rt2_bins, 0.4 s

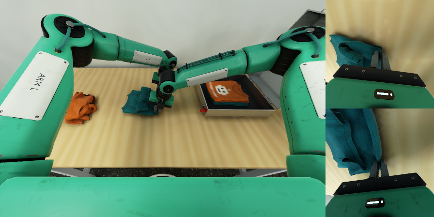R 502 32 20, 9 26 -96, -5 -96 -26, 8. L 647 28 21, -5 26 -96, -4 -97 -26, 9. Base. Head 0 50. Camera 131 -1 482, 64 0 -77, 0 -100 0

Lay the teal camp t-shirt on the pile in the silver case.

0 128 130 137 126 128 128 244 128 130 137 125 128 128 243 128 128 128 128 128
